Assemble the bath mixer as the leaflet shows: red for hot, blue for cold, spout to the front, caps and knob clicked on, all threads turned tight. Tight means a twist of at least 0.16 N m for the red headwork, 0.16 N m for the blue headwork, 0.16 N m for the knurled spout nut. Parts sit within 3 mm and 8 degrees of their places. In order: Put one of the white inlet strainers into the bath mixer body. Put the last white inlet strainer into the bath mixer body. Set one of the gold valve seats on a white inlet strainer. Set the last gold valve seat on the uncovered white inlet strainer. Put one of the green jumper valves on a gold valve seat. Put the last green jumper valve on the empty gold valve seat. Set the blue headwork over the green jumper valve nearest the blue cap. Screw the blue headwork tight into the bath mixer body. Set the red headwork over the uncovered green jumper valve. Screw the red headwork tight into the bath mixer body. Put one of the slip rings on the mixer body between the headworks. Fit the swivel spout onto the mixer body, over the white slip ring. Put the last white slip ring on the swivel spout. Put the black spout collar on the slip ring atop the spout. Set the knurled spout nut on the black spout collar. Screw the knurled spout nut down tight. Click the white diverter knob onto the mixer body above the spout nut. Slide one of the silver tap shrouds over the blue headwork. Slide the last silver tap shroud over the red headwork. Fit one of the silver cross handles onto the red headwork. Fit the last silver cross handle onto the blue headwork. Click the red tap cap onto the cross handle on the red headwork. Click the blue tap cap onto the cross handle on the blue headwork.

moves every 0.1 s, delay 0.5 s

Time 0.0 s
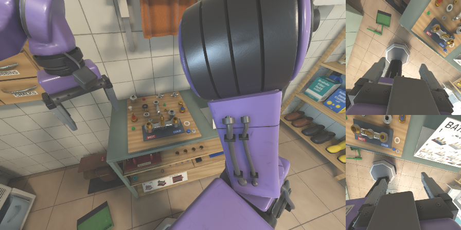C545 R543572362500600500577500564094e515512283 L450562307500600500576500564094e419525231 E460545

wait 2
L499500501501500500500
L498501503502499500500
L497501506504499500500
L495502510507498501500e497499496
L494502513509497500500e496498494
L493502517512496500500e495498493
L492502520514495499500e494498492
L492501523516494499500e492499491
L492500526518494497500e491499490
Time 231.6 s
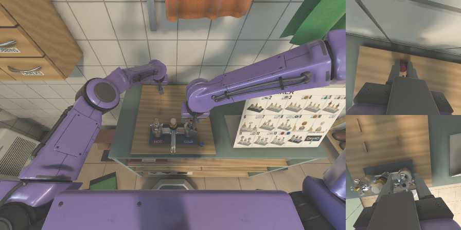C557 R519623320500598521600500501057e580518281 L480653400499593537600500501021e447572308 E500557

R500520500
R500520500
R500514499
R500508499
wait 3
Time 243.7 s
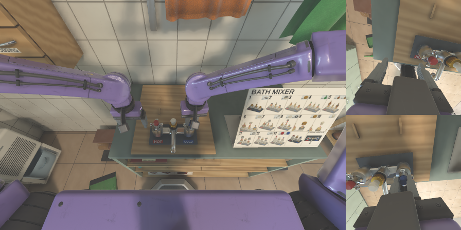C557 R519625318500600500600500510021e582524287 L460621312500600500600500501080e405519270 E500557

R500500500
hold
hold
hold
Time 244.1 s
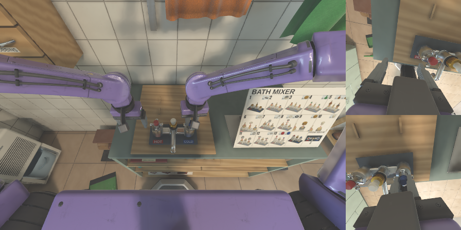C557 R519625318500600500600500510021e582524286 L460620312500600500600500501080e405518270 E500557

R500500500500500500510
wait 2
R500500499
R500499499
R500493499
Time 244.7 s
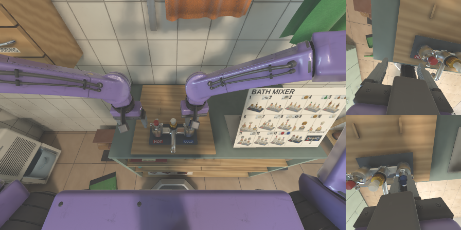C557 R519625318500600500600500510021e582524287 L460620312500600500600500501080e405519270 E500557

R501485500
R511477498500502500500
R525470494500504500540
R542470490500505500540e542493466
R553472487500506500540e551497459
R553478487500506500517e549502461
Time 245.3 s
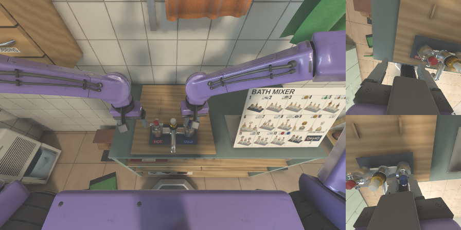C557 R519624318500600500600500510031e582524286 L460620312500600500600500501080e405519270 E500557

R545484488
R530490492
hold
R507498498499501499500
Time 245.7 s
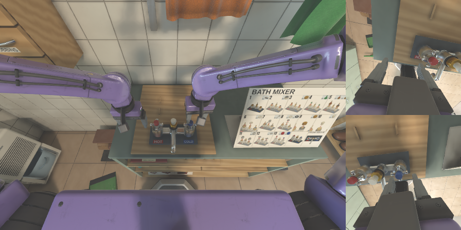C557 R525617317500600500600500507063e589521280 L460621312500600500600500501080e405519270 E500557

hold
hold
hold
hold
